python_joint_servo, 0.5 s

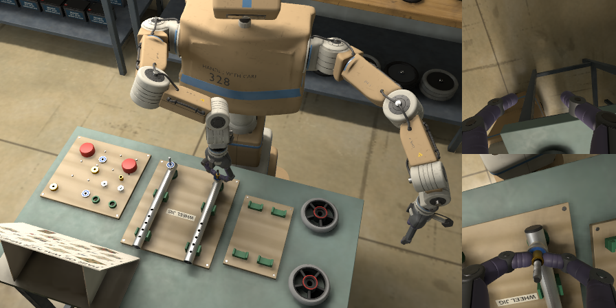R joints 105 -7 -111 97 -66 10 127, 322 -29 63, 1 0 -100, 40 92 0, 9, tips 0 -14 129, 0 11 130. L joints 105 45 -138 42 -70 34 -109, 430 581 80, 0 0 -100, 95 -31 0, 56, tips 0 37 146, 0 -36 147. Torso joints 505. Base. Camera 1148 134 1344, -58 -9 -81, -16 99 1
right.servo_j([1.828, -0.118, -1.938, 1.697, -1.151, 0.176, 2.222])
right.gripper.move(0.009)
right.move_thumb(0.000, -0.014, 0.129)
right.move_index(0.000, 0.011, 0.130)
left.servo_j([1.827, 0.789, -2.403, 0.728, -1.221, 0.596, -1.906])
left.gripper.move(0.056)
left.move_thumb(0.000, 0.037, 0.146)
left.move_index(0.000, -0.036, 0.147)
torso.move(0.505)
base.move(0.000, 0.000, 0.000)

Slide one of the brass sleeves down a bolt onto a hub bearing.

right.servo_j([1.863, -0.110, -1.916, 1.710, -1.165, 0.209, 2.186])
right.gripper.move(0.018)
right.move_thumb(0.000, -0.020, 0.130)
right.move_index(0.000, 0.016, 0.131)
left.gripper.move(0.057)
